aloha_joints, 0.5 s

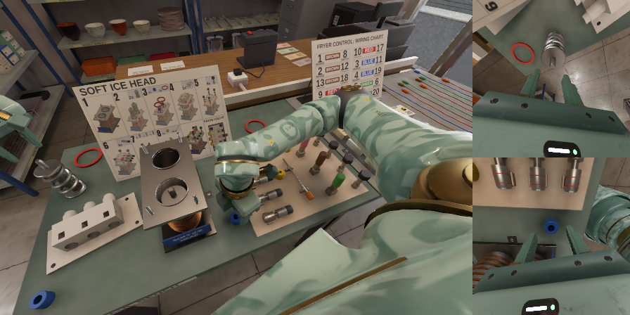R joints 79 45 -91 137 -147 109 144, 320 -152 60, 0 0 -100, -100 -6 0, 57. L joints 110 20 -108 53 -114 93 -142, 685 232 191, 22 13 -97, -56 83 -2, 43. Torso joints 291. Base. Camera 150 -42 516, 54 -35 -76, -54 -84 0
[1.916, 0.357, -1.885, 0.919, -1.992, 1.623, -2.477, 0.39, 1.377, 0.785, -1.595, 2.395, -2.560, 1.905, 2.508, 0.52, 0.291, 0.000, 0.000, 0.000]

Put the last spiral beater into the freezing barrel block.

[1.892, 0.366, -1.882, 0.936, -2.004, 1.587, -2.446, 0.39, 1.377, 0.784, -1.595, 2.394, -2.560, 1.906, 2.508, 0.52, 0.291, 0.000, 0.000, 0.000]
